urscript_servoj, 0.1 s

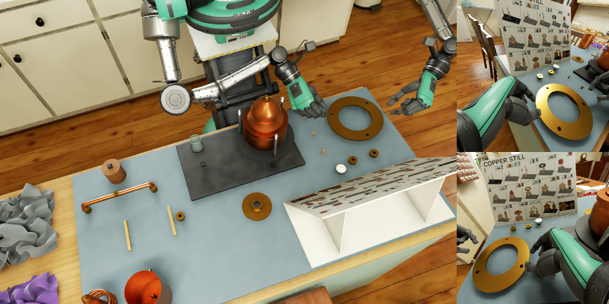R joints 49 14 -86 116 -6 -83 130, 379 163 70, 26 66 -71, 93 -35 2, 10, tips 15 29 124, 15 64 125, 6 44 74, -10 40 66, -22 39 60. L joints 50 81 -68 82 149 -55 -34, 448 364 68, -21 -68 -71, -96 30 0, 9, tips 15 -29 125, 15 -64 125, 6 -44 75, -10 -40 66, -21 -39 60. Torso joints 313. Base. Camera 928 -279 929, -51 11 -85, 32 95 -7
servoj([0.8639, 0.2495, -1.4995, 2.0211, -0.0987, -1.4458, 2.2729]) # right
rq_move(229) # right
set_thumb([0.015, 0.029, 0.124]) # right
set_index([0.015, 0.064, 0.125]) # right
set_middle([0.006, 0.044, 0.074]) # right
set_ring([-0.010, 0.040, 0.066]) # right
set_little([-0.022, 0.039, 0.060]) # right
servoj([0.8766, 1.4224, -1.1798, 1.4299, 2.5991, -0.9517, -0.5882]) # left
rq_move(230) # left
set_thumb([0.015, -0.029, 0.125]) # left
set_index([0.015, -0.064, 0.125]) # left
set_middle([0.006, -0.044, 0.075]) # left
set_ring([-0.010, -0.040, 0.066]) # left
set_little([-0.021, -0.039, 0.060]) # left
set_torso([0.313])
set_base([0.000, 0.000, 0.0000])

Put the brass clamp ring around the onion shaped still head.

servoj([0.8540, 0.2532, -1.5010, 2.0064, -0.1013, -1.4261, 2.2779]) # right
set_thumb([0.014, 0.030, 0.124]) # right
set_ring([-0.010, 0.040, 0.067]) # right
set_little([-0.021, 0.040, 0.060]) # right
servoj([0.8688, 1.4079, -1.1811, 1.4137, 2.6010, -0.9494, -0.6005]) # left
rq_move(231) # left
set_thumb([0.015, -0.030, 0.125]) # left
set_index([0.015, -0.065, 0.125]) # left
set_base([0.000, 0.000, 0.0001])
